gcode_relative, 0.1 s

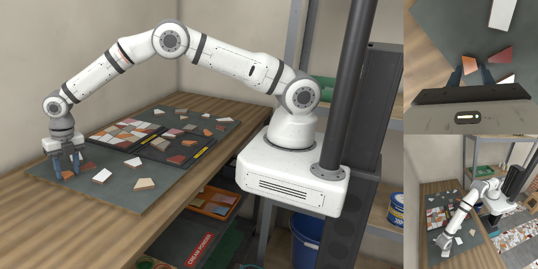R 654 363 32, 0 0 -100, -40 -92 0, 44. Base. Camera -115 985 573, 41 -82 -40, -89 -46 4

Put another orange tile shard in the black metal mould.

G91 G1 X0.3 Y0.2 Z-1.1 A0.0 B0.0 C0.0 S28.7
